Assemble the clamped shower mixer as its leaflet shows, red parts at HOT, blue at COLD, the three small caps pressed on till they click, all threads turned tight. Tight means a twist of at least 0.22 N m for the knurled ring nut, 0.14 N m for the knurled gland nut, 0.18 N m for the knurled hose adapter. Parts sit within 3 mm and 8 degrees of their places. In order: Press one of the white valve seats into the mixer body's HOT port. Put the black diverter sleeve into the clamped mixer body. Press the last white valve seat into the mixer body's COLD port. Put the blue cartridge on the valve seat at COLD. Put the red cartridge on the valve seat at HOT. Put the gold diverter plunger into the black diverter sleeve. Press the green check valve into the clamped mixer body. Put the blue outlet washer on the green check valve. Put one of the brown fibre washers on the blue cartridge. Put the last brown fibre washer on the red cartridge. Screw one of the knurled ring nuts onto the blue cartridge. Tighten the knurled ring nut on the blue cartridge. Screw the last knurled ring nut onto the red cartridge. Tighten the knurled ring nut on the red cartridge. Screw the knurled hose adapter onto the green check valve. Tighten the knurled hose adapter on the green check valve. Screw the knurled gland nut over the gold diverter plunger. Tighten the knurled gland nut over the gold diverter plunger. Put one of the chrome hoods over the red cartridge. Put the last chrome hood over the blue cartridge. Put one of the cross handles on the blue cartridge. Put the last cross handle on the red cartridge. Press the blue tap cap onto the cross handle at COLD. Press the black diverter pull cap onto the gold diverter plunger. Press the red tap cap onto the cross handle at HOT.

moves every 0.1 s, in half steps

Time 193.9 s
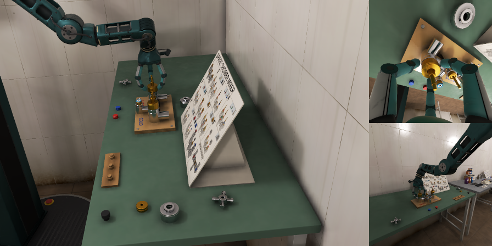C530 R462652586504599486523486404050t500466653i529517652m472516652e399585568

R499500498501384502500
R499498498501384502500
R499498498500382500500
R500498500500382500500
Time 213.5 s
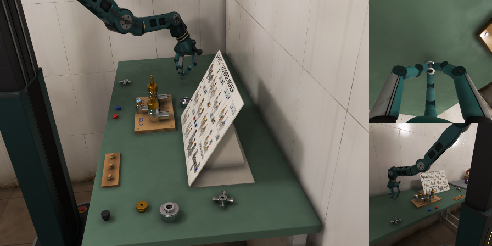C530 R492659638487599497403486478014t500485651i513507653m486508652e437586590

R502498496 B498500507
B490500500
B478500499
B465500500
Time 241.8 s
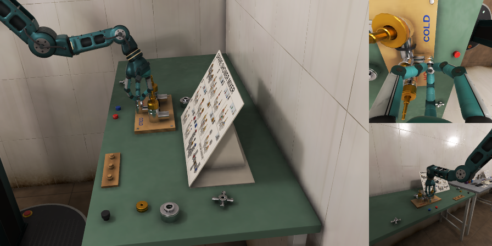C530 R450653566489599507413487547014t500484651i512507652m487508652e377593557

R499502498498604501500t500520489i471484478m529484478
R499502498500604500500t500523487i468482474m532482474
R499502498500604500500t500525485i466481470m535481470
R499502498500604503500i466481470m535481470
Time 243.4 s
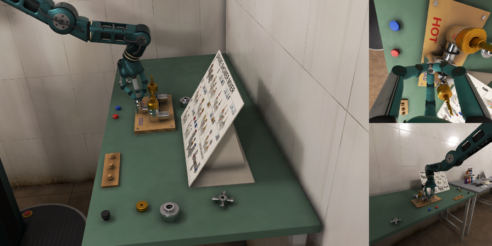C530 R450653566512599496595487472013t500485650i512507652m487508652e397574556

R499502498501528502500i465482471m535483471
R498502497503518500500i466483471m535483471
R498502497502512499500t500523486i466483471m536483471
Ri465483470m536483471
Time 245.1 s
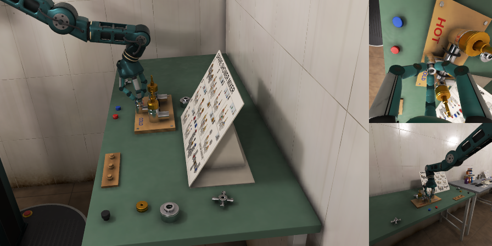C530 R450654566513599499599487494021t500482650i516509652m482510652e398573556

R503498500500392500500i499499499
R501498502500390500500
R500500500500390500500
R502500499499392498500
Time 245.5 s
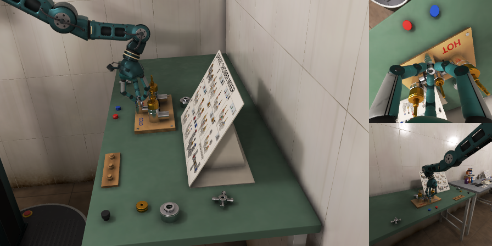C530 R450654566509599509572487568021t500483650i516509651m482510652e396575560

R502500499499392498500
R500500500500392500500t500499501i503501501m499501500
R500500500500392500500
R501502502499390498500
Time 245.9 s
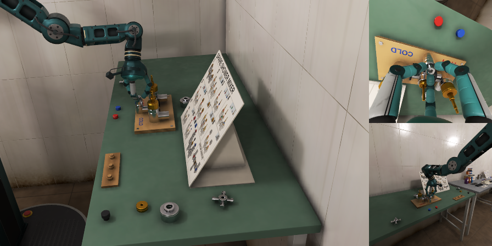C530 R450654566500599513501487599023t500482651i517510652m482511652e387584560

R501502502499390498500
R500500500500392500500
R500500500500400500500
R500502500500436497500
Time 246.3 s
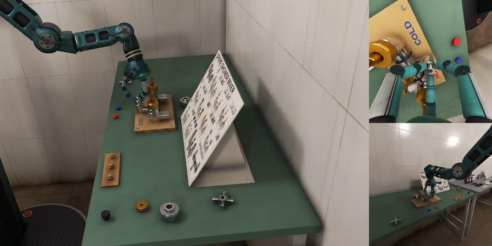C530 R450654566490599509430487570024t500481651i518510652m481511652e379591558

hold
R500500500
R500500500500500500500
hold
hold
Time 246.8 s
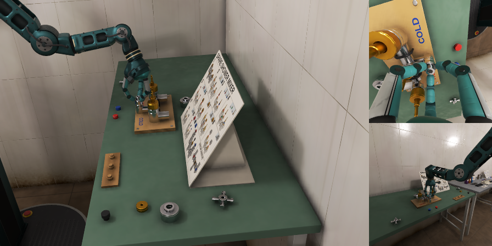C530 R450654566490599508423488562024t500481651i518510652m481511652e378592558

R498486501t500497500i502501500m498501500
R496472501t500489501i508504500m493504500
R484470499498500497500t500489501i508505500m493504500
R470478496494500495500
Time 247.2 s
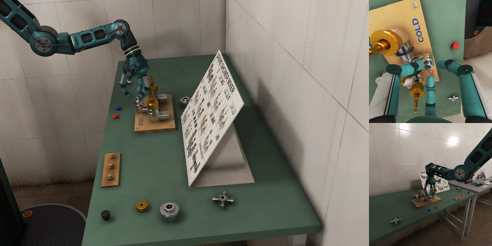C530 R449649566492599507423489562037t500473652i523513652m476514652e376593557

R457500494491500491500
R451522493490500490500t500499500
R459530495493500490500
R472526495495500493500
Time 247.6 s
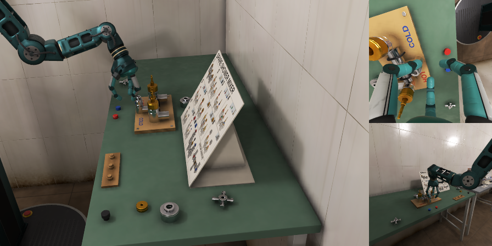C530 R440652564499600501422498563043t500470652i526515652m474515652e364600557

R486516498
hold
hold
hold
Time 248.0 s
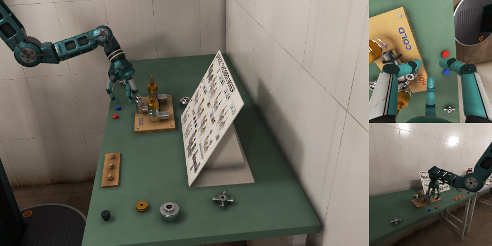C530 R438654564500600500422500563044t500470652i526515652m474515652e361601556

hold
B500500493
B500500482
B500500468
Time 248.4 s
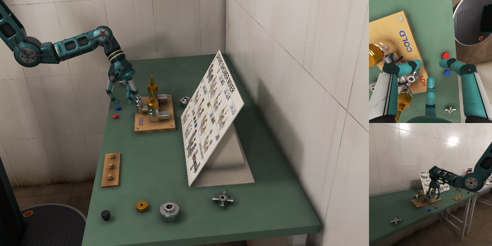C530 R438654561500600500424500565044t500470652i526515652m474515652e362601555

R500500497 B500500456
B500500446
B500500437
B500500430
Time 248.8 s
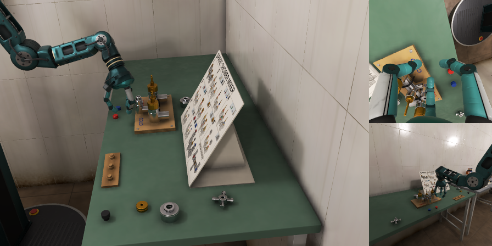C530 R439654541500600500434500576044t500470652i526515652m474515652e363601547

R499500498 B500500426
B500500424
B500500424
B500500426
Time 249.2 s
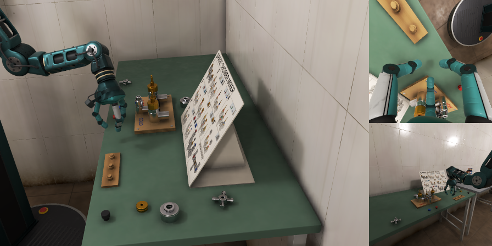C530 R435654511500600500453500588044t500470652i526515652m474515652e361601535

B500500431
B500500438
B500500447
R501500502 B500500458
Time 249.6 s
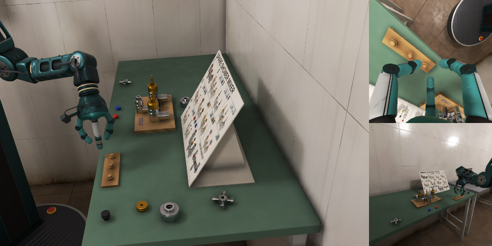C530 R426654488500600501471499596044t500470652i526515652m474515652e358601525

B500500470
B500500483
R501498502 B502500493
R502498503 B511500497
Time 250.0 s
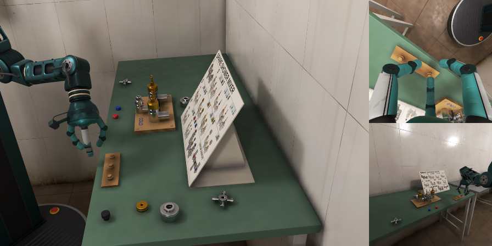C530 R423654481500600501477500597044t500470652i526515652m474515652e357601522

B524500494
B538500489
B549499485
B557499483
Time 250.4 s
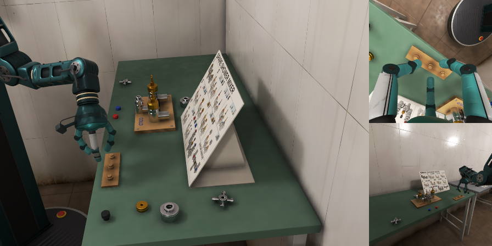C530 R433653470500600500480500598044t500470652i526515652m474515652e369601512

B560499483
B560499483
B556499484
B549499486
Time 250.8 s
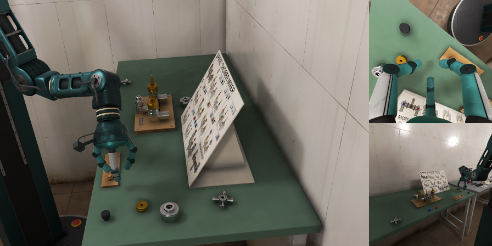C530 R448654451500600500484500599044t500470652i526515652m474515652e388601495

B538500489
B525500493
B511500497
hold
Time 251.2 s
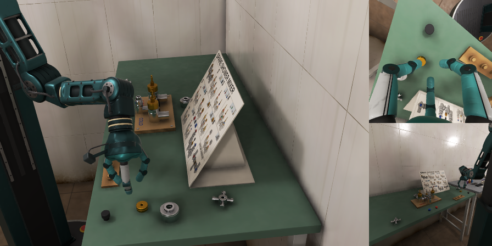C530 R458654438500600501487499599044t500470652i526515652m474515652e397601486

hold
R504502499500494500500 B500500500
R519512489503488500500
R531522481506482501500
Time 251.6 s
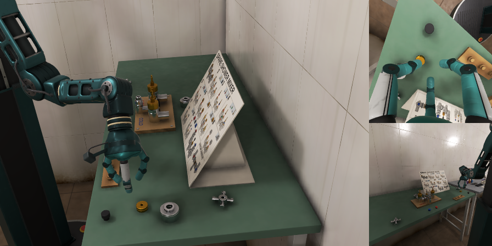C530 R459654438500600501483499598044t500470652i526515652m474515652e398600485

R531528481506480501500
R524522485503482500500
R516514491502486499500
R508508497
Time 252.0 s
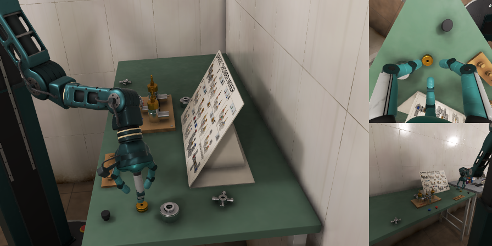C530 R464659435499600504470495595044t500470652i526515652m474515652e402597481

hold
hold
hold
hold
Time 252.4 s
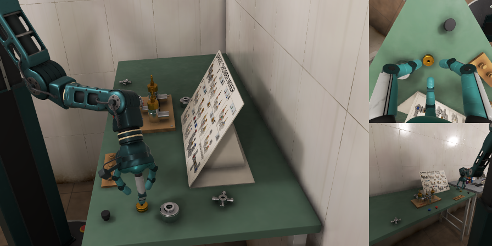C530 R465660435499600504469495595044t500470652i526515652m474515652e402597481

hold
R500514497
R504530495500498500500
R504538495
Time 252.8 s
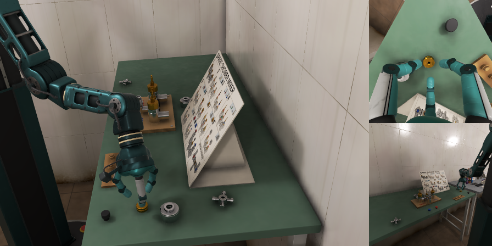C530 R465662435499600504469496595044t500470652i526515652m474515652e403597481

R503540498
R500534500
R500522500
hold
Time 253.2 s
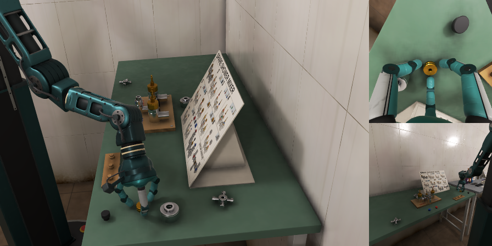C530 R465670434499600505468495595044t500470652i526515652m474515652e405596480

R500502500
hold
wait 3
Rt500504500i496498500m504498500
hold
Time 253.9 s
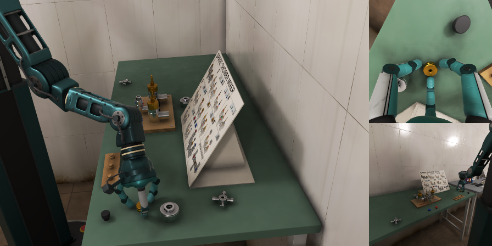C530 R465670434499600504468496595042t500471652i526515652m474515652e405596480

Rt500504500i496498500m504498500
Rt500504500i496498500m504498500
Rt500504500i496498500m504498500
Rt500504500i496498500m504498500
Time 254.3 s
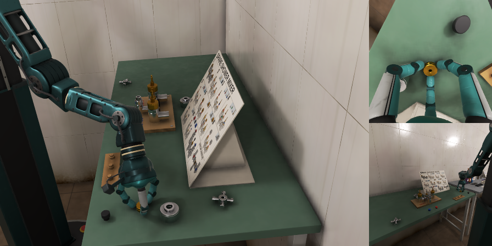C530 R465671434499600504468496595031t500476652i521512652m479512652e405596480

Rt500504500i496498500m504497500
Rt500499500i496498500m501500500
Rt500501499i499499499m502499499
Rt500508497i490494495m511494495
Rt500516493i482490490m520488489
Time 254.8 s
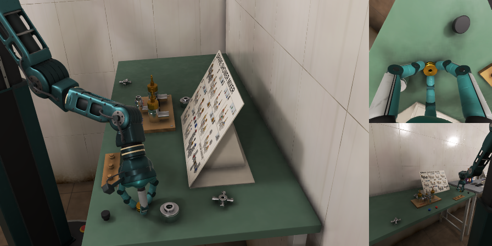C530 R465670434499600504468496595027t500478652i518511652m481511653e405596480

Rt500520491i477487486m525485485
R500490503t500518491
R500474507500498500500
R500462524500492500500
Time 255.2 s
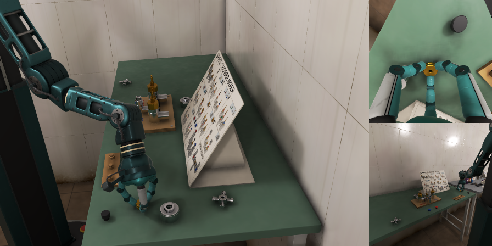C530 R465668435499600504468496595024t500480651i517510651m481511652e404596480

R499458550500486500500
R498462580500476500500m525485485
R499464606501466502500
R500464620501460502500
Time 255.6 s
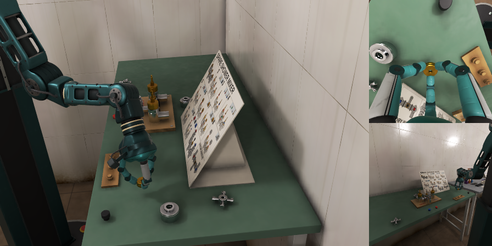C530 R465661447499600504455496589024t500480651i517510651m481511652e397601489

R500464625500458500500
R501464626500456500500
R500464628501454502500
R499464626501452502500
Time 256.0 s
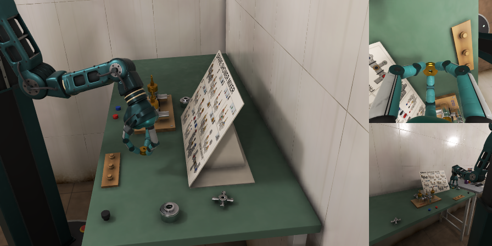C530 R465652478497600502427497568024t500480651i517510651m481511652e389605498

R500466625503452500500
R501466626503452500500
R500464628501452502500
R501462626501452502500
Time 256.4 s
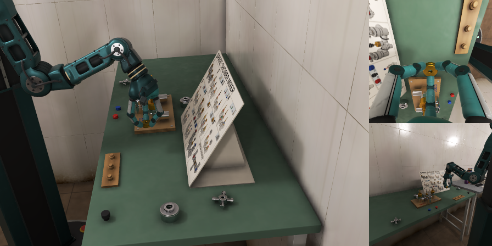C530 R465644505496600500407496537024t500480651i517510651m481511652e388605504

R501464626503452500500
R501464626503452500500
R501464629503452500500
R501468629501454502500
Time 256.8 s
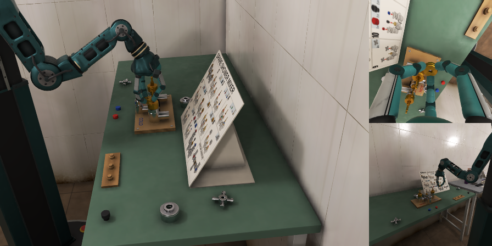C530 R465636532496600499400496502024t500480651i517510651m481511652e393603511

R501478629501456502500t500517492i478489487m525485484
R499496623501460502500i478489487m525485484
R499518609503464500500i478489487m525485484
R499526589503472500500i478489487m525485484
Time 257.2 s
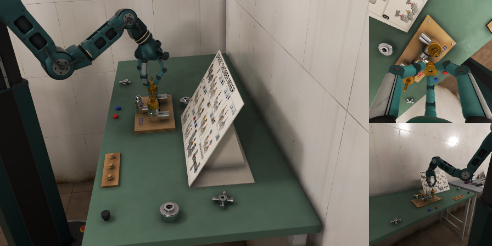C530 R464635558495600497404495472024t500480651i517510651m482511652e398599521

R500524562502480499500i478489487m525485484
R501516536502488499500i478489487m525485484
Ri478489487m525485484
R501500502i478489487m525485484
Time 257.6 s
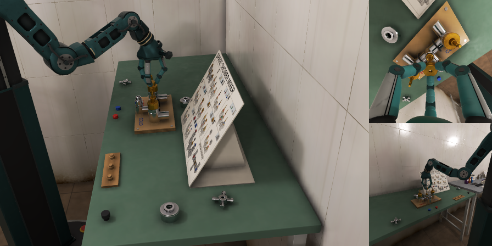C530 R464639568495600497408495462024t500480651i517510651m482511652e399598525

Ri478489487m525485484
Ri478489487m525485484
Ri478489487m525485484
Ri478490487m525485484
R502500499i478490487m525485484
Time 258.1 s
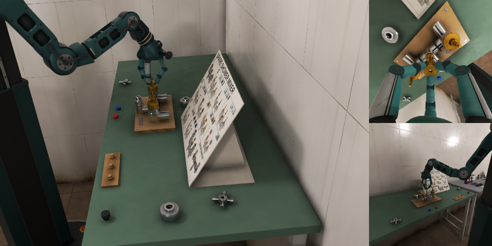C530 R465639568496600498407495462024t500480651i517510651m482511652e399598525

Ri478490488m525485484
Ri478490488m525485484
Ri478490488m525485484
Ri478490488m525485484
R499500498i478490488m525485484
R500502497503500500500i478490488m525485484
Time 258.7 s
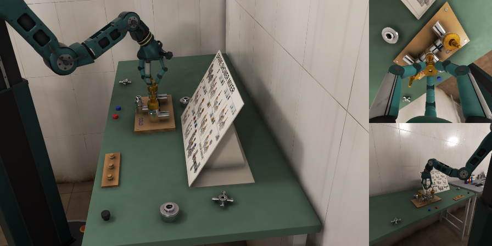C530 R465639567496600498407495462024t500480651i517510651m482511652e399598525

R499506496506500501500i478490488m525485484
R499510496i478490488m525485484
R499514498i478490488m525485484
R500514500i478490488m525485484
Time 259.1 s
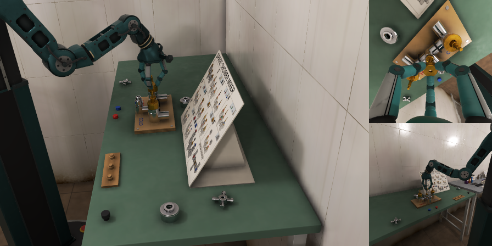C530 R465642567495600500408495462024t500480651i517510651m482511652e399598523

R500516500t499517492i478490488m525485484
R500522500t499517492i478490488m525485484
R500530500t499517492i478490488m525485484
R500534500t499517492i478491488m525484484
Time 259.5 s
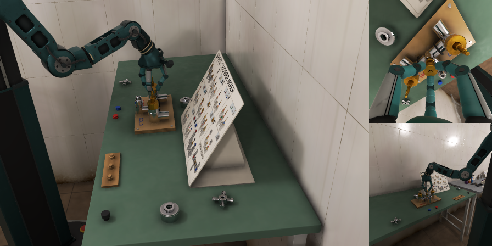C530 R465647567495600500408495462024t500480651i517510651m482511652e398599523

R500534500t499517492i478491488m525484484
R500526500t499517492i478491488m525484484
R498516501t499517492i478491488m525484484
Rt499517492i478491488m525484484
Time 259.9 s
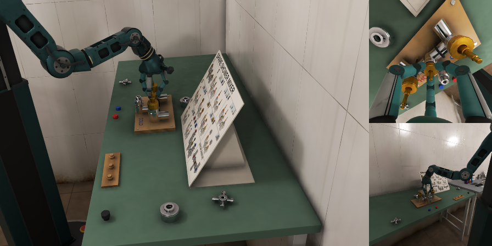C530 R465652567495600500408496462024t500480651i517510651m481511652e397599523

R499502498t499517492i478491488m525485484
Rt499517492i478491488m525485484
Rt499517492i478491488m525485484
R500500500500508500500t499517492i478491488m525484484
R499500498500546500500t499517492i478491488m525484484
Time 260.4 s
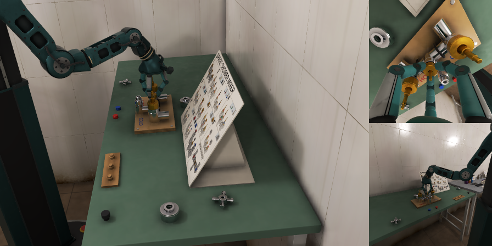C530 R465652567495600501407496464024t500480651i517510651m481511652e397599523

R499500498498586501500t499517492i478491488m525484484
R499500498497606502500t499517492i478491488m525484484
R499500498496610501500t499517492i478491488m525484484
R499500498497612500500t499516492i478492488m525484484
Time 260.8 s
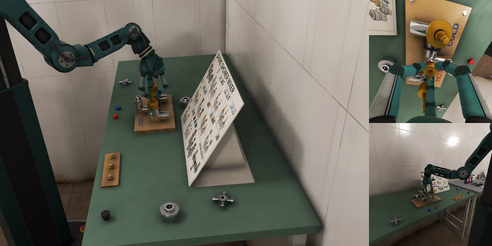C530 R464652567496600503406495534024t500480651i517510651m481511652e400596529

R499500498498612501500t499516492i478492488m525484484
R499500498498610501500t499516492i478492488m525484483
R499500498498610501500t499516492i478492488m525484483
R500500500500610503500t499516492i478492488m525484483
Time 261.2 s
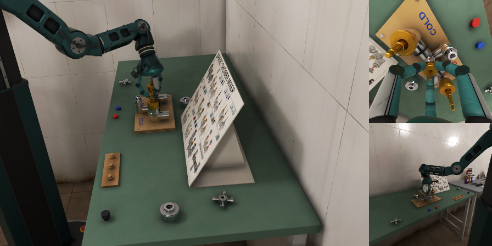C530 R464652567499600505462495592024t500480651i517510651m481511652e408588537

R500500500500610503500t499516492i478492488m525484483
R500500500500610500500t499516492i478492488m525484484
R500500500501610502500t499516492i478492488m525484484
R500500500501610502500t499516492i478492488m525484484
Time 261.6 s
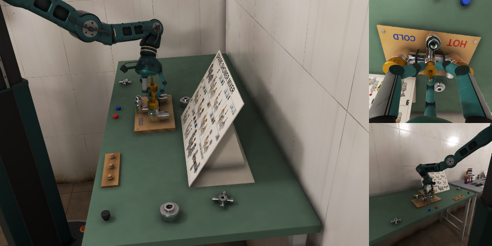C530 R464652567503600504541495591024t500480651i517510651m482511652e419576542

R500500500501610502500t499516493i478492489m525484484
R500500500503612500500t499516493i478492489m525484484
R500500500503612500500t499516492i478492488m525484483
R502500499503610500500t499516492i477492488m525484484
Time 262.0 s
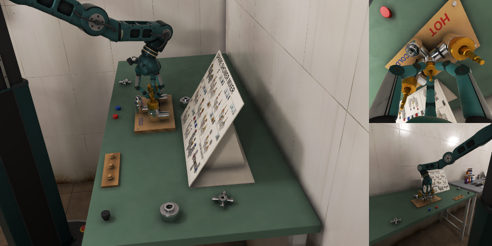C530 R464652567505600500595495532024t500480651i517510652m482511652e425572539

R502500499503612500500t499516492i477492488m525484484
R502500499503612500500t499516492i477492488m525484483
R502500499504612499500t499516492i477492488m525484483
R502500499503612498500t499516492i477492488m525484483
